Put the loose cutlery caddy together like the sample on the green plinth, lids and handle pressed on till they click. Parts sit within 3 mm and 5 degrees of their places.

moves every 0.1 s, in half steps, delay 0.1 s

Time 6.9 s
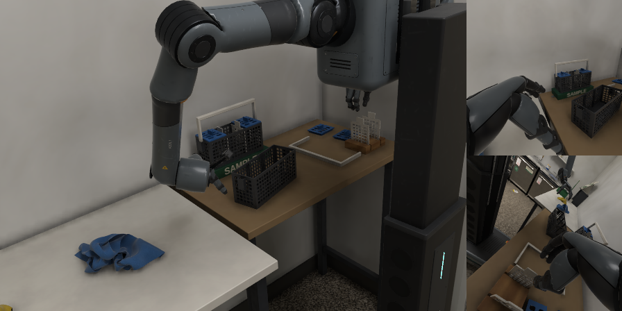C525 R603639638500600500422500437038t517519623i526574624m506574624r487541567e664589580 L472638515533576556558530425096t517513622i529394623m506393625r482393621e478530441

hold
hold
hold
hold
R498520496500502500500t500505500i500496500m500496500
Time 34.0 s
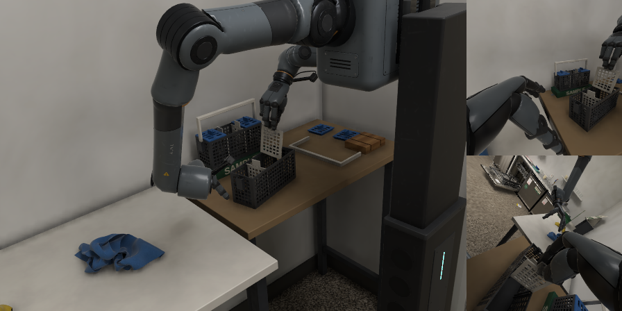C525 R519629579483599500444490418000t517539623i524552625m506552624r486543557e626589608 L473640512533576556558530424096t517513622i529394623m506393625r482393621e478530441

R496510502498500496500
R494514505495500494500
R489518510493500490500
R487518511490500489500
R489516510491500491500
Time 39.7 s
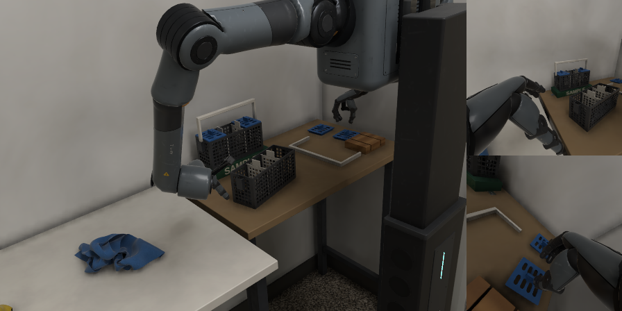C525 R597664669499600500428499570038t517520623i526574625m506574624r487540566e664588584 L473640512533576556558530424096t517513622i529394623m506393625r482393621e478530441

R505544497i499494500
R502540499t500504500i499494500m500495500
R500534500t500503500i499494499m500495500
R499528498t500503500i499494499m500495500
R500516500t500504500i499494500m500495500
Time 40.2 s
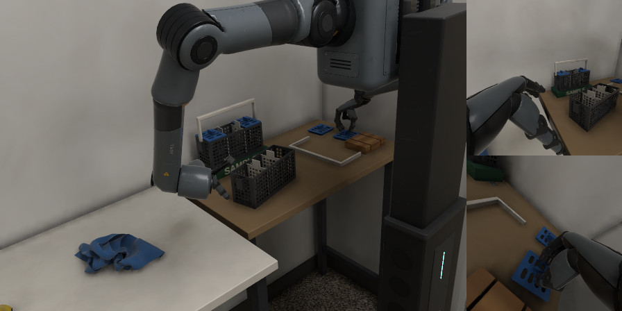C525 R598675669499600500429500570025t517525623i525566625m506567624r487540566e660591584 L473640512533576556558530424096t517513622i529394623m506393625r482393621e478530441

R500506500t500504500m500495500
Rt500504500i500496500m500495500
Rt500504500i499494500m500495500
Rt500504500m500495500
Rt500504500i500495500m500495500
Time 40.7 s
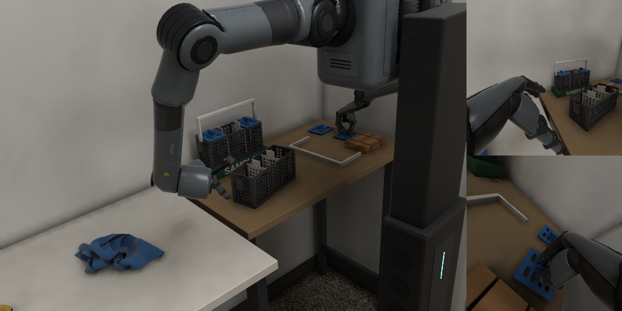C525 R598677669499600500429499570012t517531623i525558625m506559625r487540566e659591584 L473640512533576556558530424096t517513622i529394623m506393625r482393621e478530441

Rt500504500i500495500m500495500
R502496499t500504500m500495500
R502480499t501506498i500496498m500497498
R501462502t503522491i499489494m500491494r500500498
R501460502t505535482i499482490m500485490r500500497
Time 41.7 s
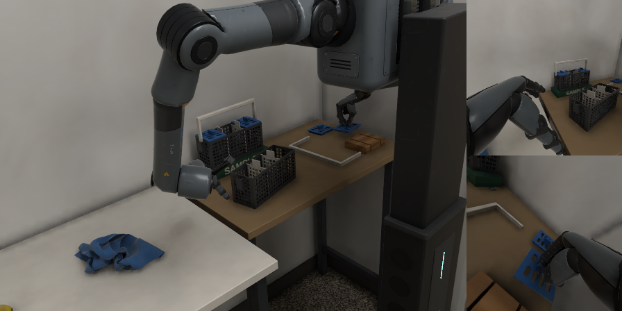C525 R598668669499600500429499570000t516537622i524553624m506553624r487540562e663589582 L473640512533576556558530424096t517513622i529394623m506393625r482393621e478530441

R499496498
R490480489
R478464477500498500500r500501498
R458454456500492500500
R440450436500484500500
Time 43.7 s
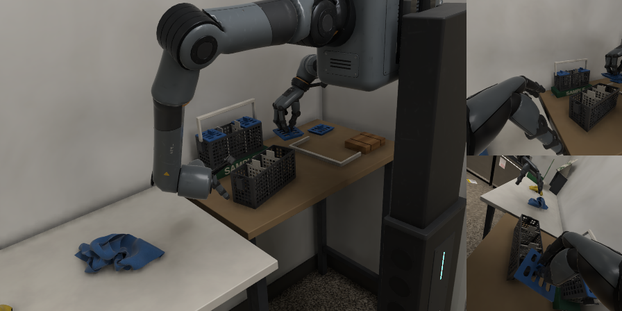C525 R530639595498600498409497459000t516537622i524553624m506553624r487542557e640592600 L473640512533576556558530424096t517513622i529394623m506393625r482393621e478530441

R413494409498452501500e385510509
R414498410498458501500e385508496
R417502411496466502500
R422508418498476501500
R434512428499486503500
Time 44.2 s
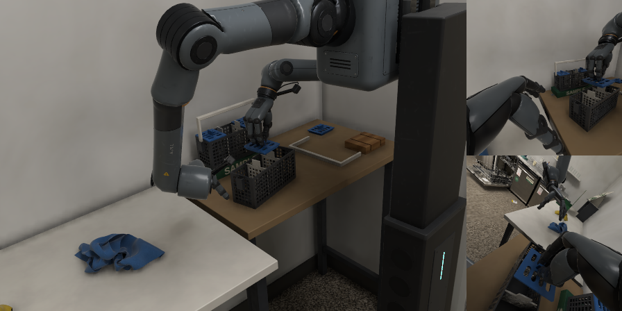C525 R506639570500600496433497426000t516537622i524553624m506553624r487542557e608594602 L473640512533576556558530424096t517513622i529394623m506393625r482393621e478530441

R453514449499494503500
R472516469
R488512488500500500500t507536481r500501499
hold
hold
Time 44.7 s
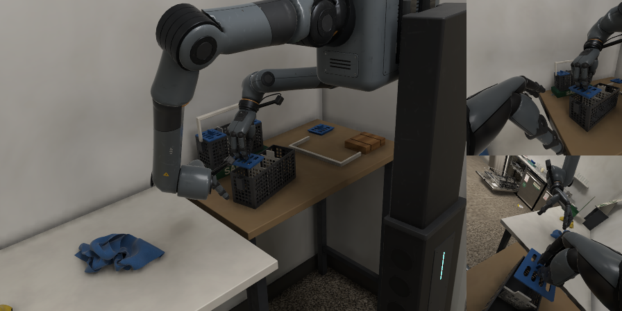C525 R495643558500600496439497421000t516537622i524553624m506553624r486542557e594594596 L473640512533576556558530425096t517513622i529394623m506393625r482393621e478530441

R500500500
hold
hold
hold
R505510502497500504500
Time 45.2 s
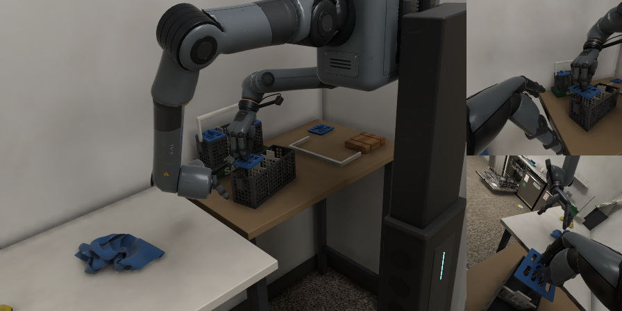C525 R495643558500600496439497421000t517537622i524553625m506553624r486543556e594594596 L473640512533576556558530424096t517513622i529394623m506393625r482393621e478530441

R508520503494500505500
R508522503495500503500
R504522503
R503520501
R500514500
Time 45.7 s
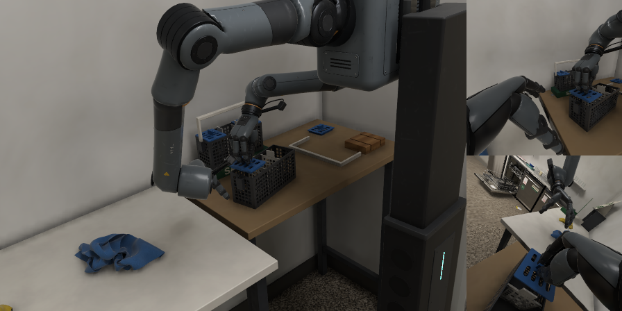C525 R496648558498600493439493421000t517537622i524553625m506553624r486543556e597595596 L473640512533576556558530424096t517513622i529394623m506393625r482393621e478530441

R501508502
hold
hold
hold
hold
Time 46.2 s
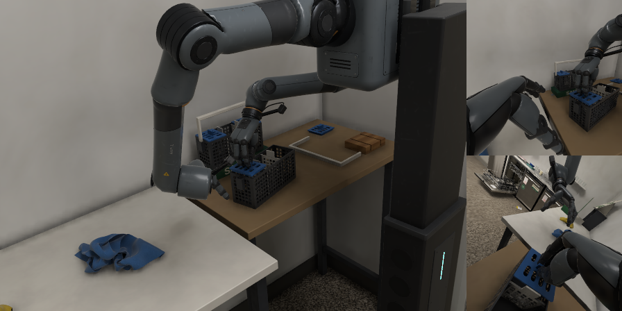C525 R496650558498600493439493421000t517537622i524553625m506553624r486543556e597595595 L473640512533576556558530424096t517513622i529394623m506393625r482393621e478530441

R500506500i498477488
R502512499499498498500
R502514499
R500516500
R500514500
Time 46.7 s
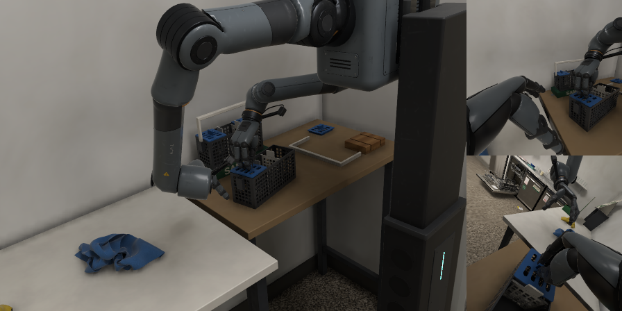C525 R496652558499600492440493421000t517537622i524553625m506553624r486543556e596595595 L473640512533576556558530424096t517513622i529394623m506393625r482393621e478530441

R502516499
R500518500502500499500
R500520500
R500522500
R500524500t505536480i498479489
hold
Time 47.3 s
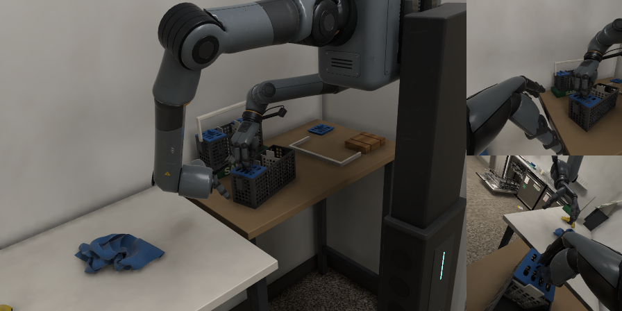C525 R496652558498600493440494420000t517537622i524553625m506553624r486543556e596595594 L473639512533576556558530424096t517513622i529394623m506393625r482393621e478531441

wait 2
R500516500
R501508502
R501500502
R500494500
R500494500
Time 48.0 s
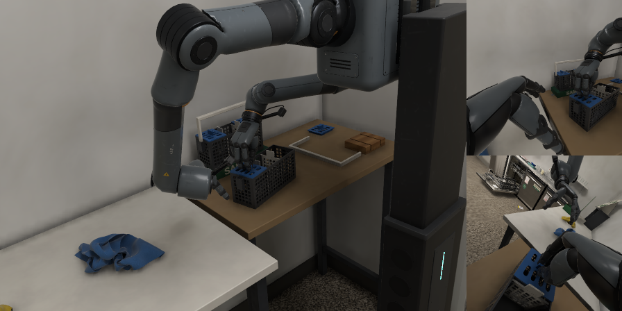C525 R496652558499600493440494420000t517537622i524553625m506553624r486543556e596595595 L473640512533576556558530425096t517513622i529394623m506393625r482393621e478531441

hold
hold
hold
R500498500
hold
hold
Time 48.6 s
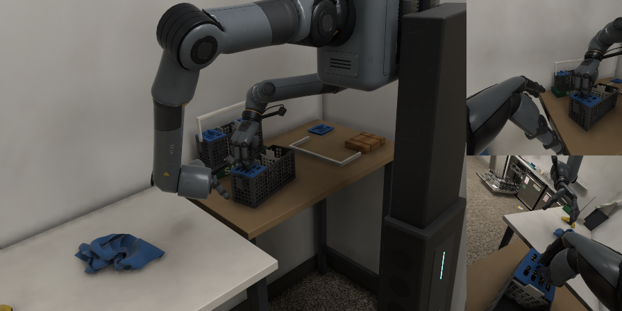C525 R496652558499600493440494420000t517537622i524553625m506553624r486543556e596595595 L473640512533576556558530425096t517513622i529394623m506393625r482393621e478530441

R502502499t504528487i499484492m500486492
R502504499t501510497i500494498m500495498
R500504500t500499500i500501500m500501500
R500498500t500499500i500501500
R501478502t500499500i500502500m500502500
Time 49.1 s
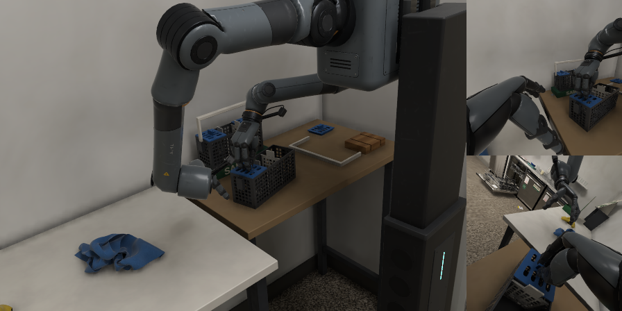C525 R496652558499600493440494420002t517536623i524554625m506554624r486543556e596595595 L473640512533576556558530424096t517513622i529394623m506393625r482393621e478530441

R503458505t500499500i500502500m500502500
R512456521t500495500i501507500m500507500r500499502
R527464542500504500500t500489500i501512500m500512500r500499505
R543480570500510500500t500485500i502516500m500517500r500499505
R556496593500518500500t500489501r500499505
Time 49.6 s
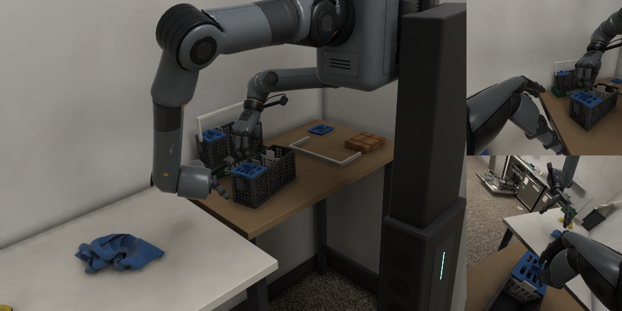C525 R499643563498600493439494421014t517530623i525561625m506561624r487542558e600594599 L473640512533576556558530425096t517513622i529394623m506393625r482393621e478530441

R561504604499528498500r500499505
R565508606501538497500i500503500r500499505
R564510604502544499500r500499504
R561512604502546499500e584500490
R561512604503548496500
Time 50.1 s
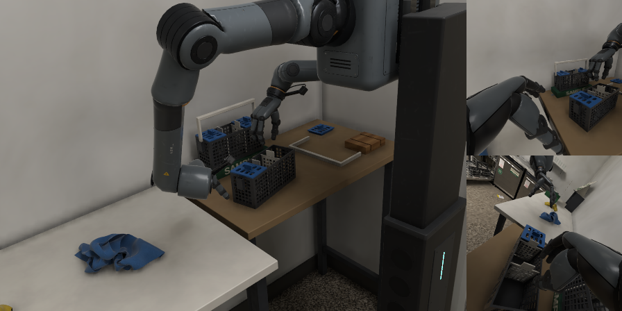C525 R515644591497600494418494443038t516519624i526574625m506574624r487541566e624593604 L473640512533576556558530424096t517513622i529394623m506393625r482393621e478530441

R561512602503550496500
R561514604501550497500
R561516604501548497500
R563516603503548496500
R563516603503548496500
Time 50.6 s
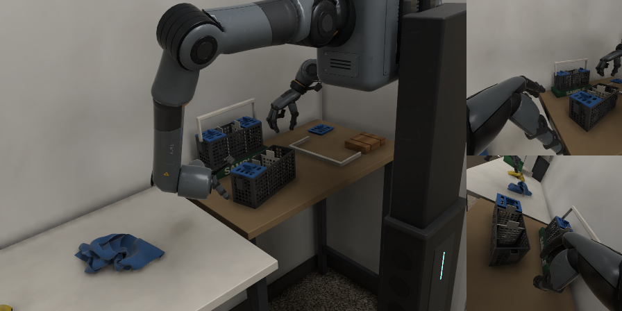C525 R532647620496600497401496486038t516519624i526574625m506574624r487540567e642592600 L473640512533576556558530424096t517513622i529394623m506393625r482393621e478530441

R562518605501550497500
R561518604501550497500
R561518604503548496500e507510479
R561520604503548496500
R561522602501550497500
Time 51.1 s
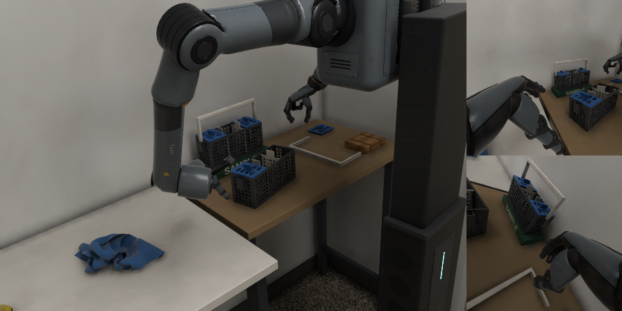C525 R550651649498600499405498532038t517519624i526574625m506574624r487540567e648592595 L473640512533576556558530424096t517513622i529394623m506393625r482393621e478530441

R561522602501548497500
R559524603501542497500
R558528601501536497500
R551530591502524499500
R544530577502514499500
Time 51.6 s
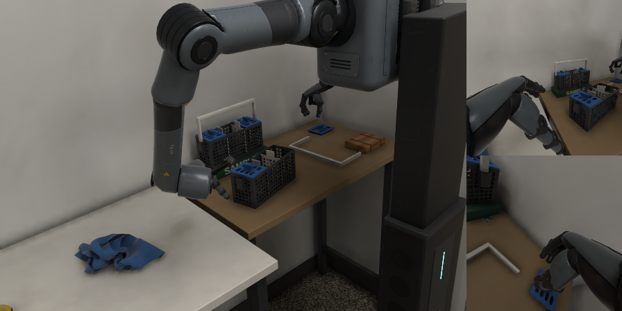C525 R567657678499600500427500568038t517519624i526574625m506574624r487540567e644593596 L473640512533576556558530425096t517513622i529394623m506393625r482393621e478530441

R531528554502508499500
R518526532
R506516513
hold
R497498499500500500500
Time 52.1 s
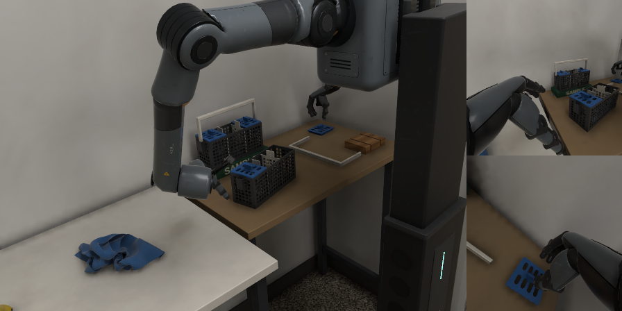C525 R574664691500600500432500573038t517519624i526574625m506574624r487540567e639592602 L473640512533576556558530424096t517513622i529394623m506393625r482393621e478530441

hold
R500500500
hold
hold
hold
R506518499500502500500t500507500i499494500m500496501
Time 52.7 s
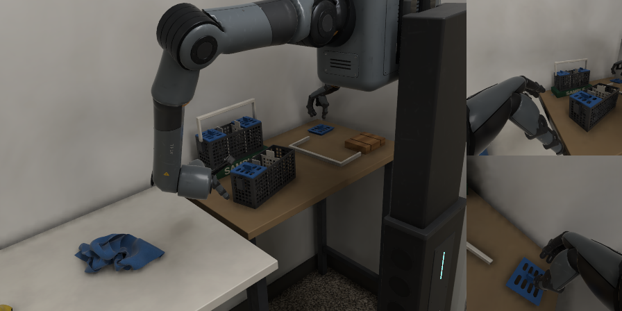C525 R574664691500600500432500573038t517519624i526574625m506574624r487540567e638592602 L473640512533576556558530424096t517513622i529394623m506393625r482393621e478530441

R510538497
R508544498500502500500i499494500m500495500
R504540500500502500500t500505500i499494500m500494500
R502536499t500505500i499494500m500494500
R499528498i499494500m500494500
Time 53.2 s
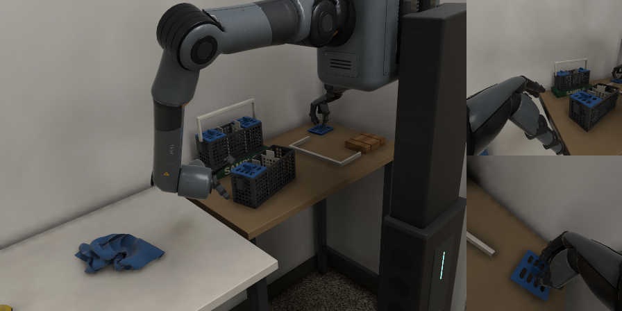C525 R576674691500600500434500575023t517527624i525566625m506567625r487540567e635593602 L473640512533576556558530424096t517513622i529394623m506393625r482393621e478530441

R500516500t500505500i499494500m500494500
Rt500505500i499494500m500494500
Rt500506500i499494500m500494500
Rt500506499i499493499m500494499
Rt500506499i499493499m500494499
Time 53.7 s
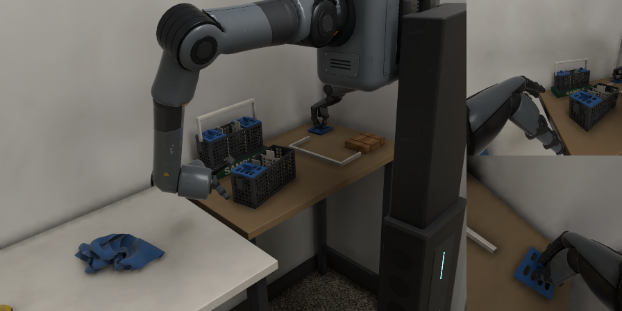C525 R576676691500600500433500575007t517534624i524557625m506558625r487540567e633593602 L473640512533576556558530424096t517513622i529394623m506393625r482393621e478530441

Rt500506500i500498500m500494500
Rt500502500i500498500m500499500
R500498500t502517493i499491496m500494496r500500498
R502482499t505531484i499483492m500487491r500500497
R501464502t507540476i498478488m500482488
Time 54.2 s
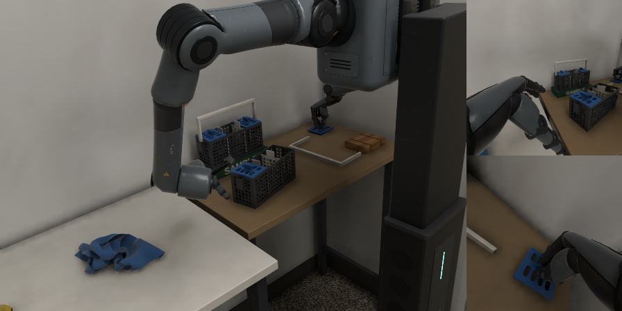C525 R576676691500600500433500575001t516537624i524554625m506555624r487540566e633593602 L473640512533576556558530424096t517513622i529394623m506393625r482393621e478530441

R503460501t506538478i498479489r500500497
R500464500t506538479i498478489m500482490r500500497
R500480500
Rr500500497
hold
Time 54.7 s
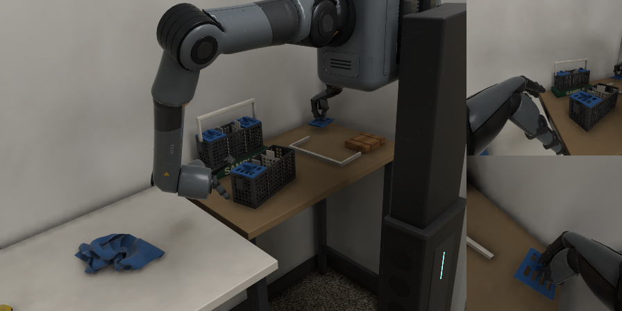C525 R576668691500600500433500575000t516539623i524554625m506554624r487540561e638592601 L473640512533576556558530424096t517513622i529394623m506393625r482393621e478530441

hold
R493482486m500482489r500501497
R484462468500496500500
R471454441500484500500
R456456419501470502500
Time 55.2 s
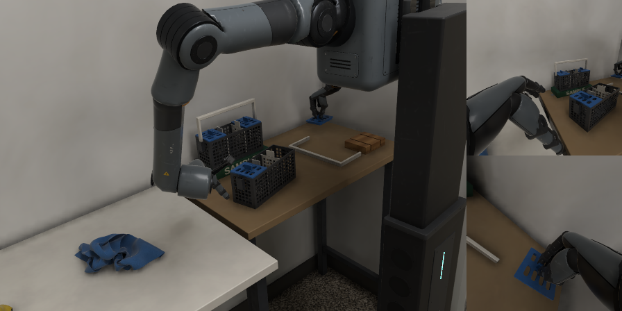C525 R573663686500600500431500573000t516539623i524554625m506554624r487541557e641593599 L473640512533576556558530424096t517513622i529394623m506393625r482393621e478530441

R447460404501454502500t507537479r500501499
R443462396499442503500
R441468393496434502500
R441470393496432502500
R440470391497432504500
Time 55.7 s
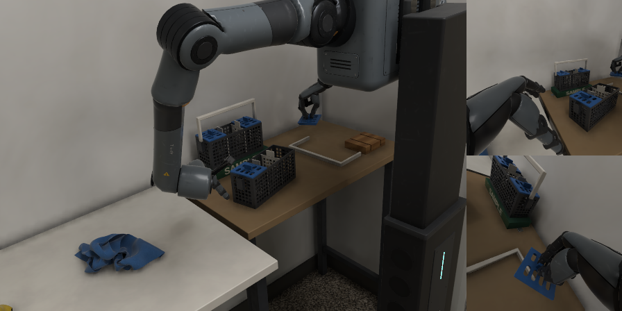C525 R559652658499600500405499531000t516539623i524554625m506554624r486542556e651589597 L473640512533576556558530424096t517513622i529394623m506393625r482393621e478530441

R440474389497432504500
R440474391496432502500
R440474391496432502500
R439476392496432502500
R439480392496432500500
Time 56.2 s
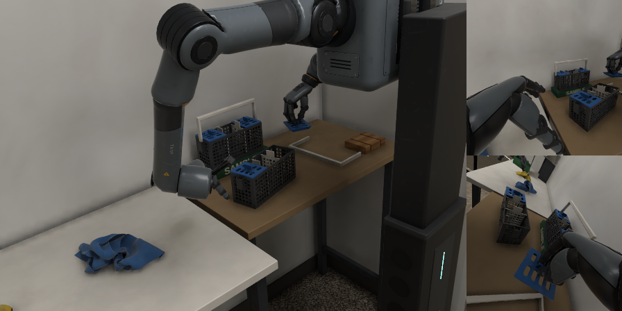C525 R543645628498600497405498469000t516539623i524554625m506554624r486542556e648585605 L473640512533576556558530424096t517513622i529394623m506393625r482393621e478530441

R438480390496434500500
R440482389496440502500
R444488398496454502500
R450494411497470499500
R464502435500484500500
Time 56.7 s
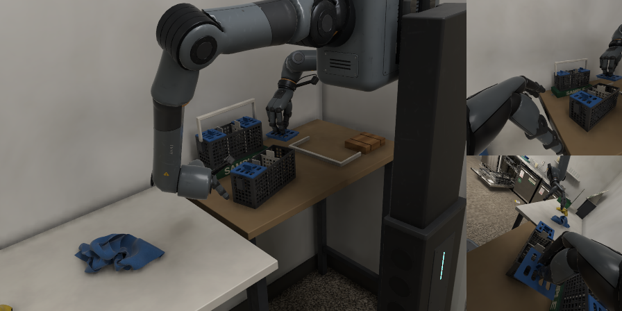C525 R527642599501600494434496425000t516539623i524554625m506554624r486542556e629587610 L473640512533576556558530424096t517513622i529394623m506393625r482393621e478530441

R479508461
R491506482498498501500
hold
R500500500
hold
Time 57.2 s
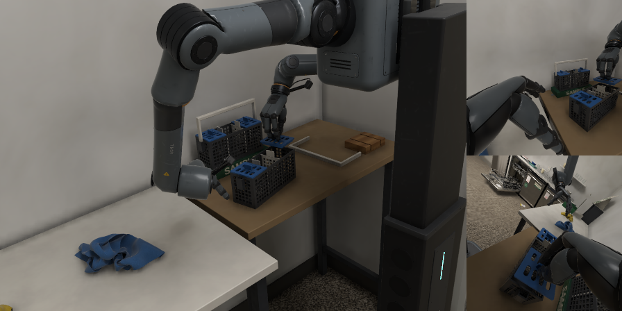C525 R523643591501600494438496422000t516539623i524554625m506554624r486542556e623589609 L473640512533576556558530424096t517513622i529394623m506393625r482393621e478530441

hold
hold
R499510498500502500500
R499520498502502499500
R499522498
R499520498
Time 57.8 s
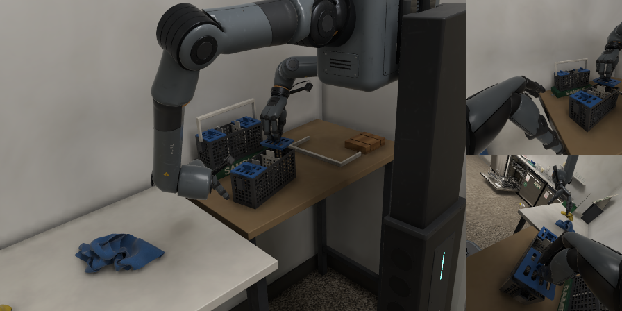C525 R522645591501600495437497422000t516539623i524554625m506554624r486542556e622590608 L473640512533576556558530424096t517513622i529394623m506393625r482393621e478530441

R498518496
R498514496
R499508498t508537479i498477488r500501500
hold
hold
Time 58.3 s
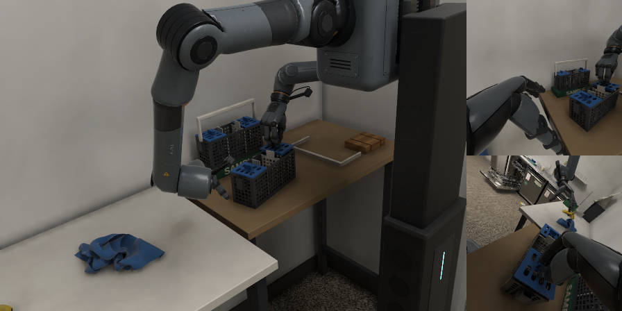C525 R522649590502600495437497422000t516539623i524554625m506554624r486542556e621591607 L473640512533576556558530424096t517513622i529394623m506393625r482393621e478530441

hold
hold
R503504501
R503510501
R502516499
R500518500
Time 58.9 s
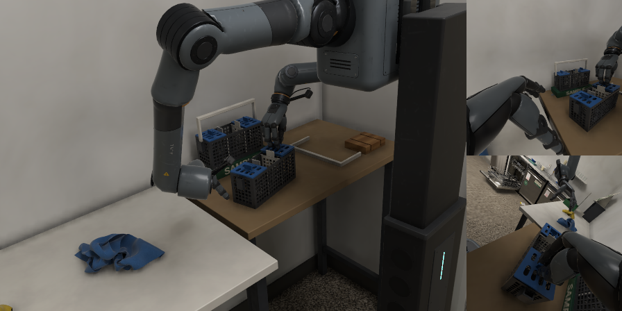C525 R522651590501600495437497422000t516539623i524554625m506554624r486543556e622591607 L473640512533576556558530424096t517513622i529394623m506393625r482393621e478530441

R500514500
R502516499
R502520499500500500500
R500520500
R500522500t506538478i498478489
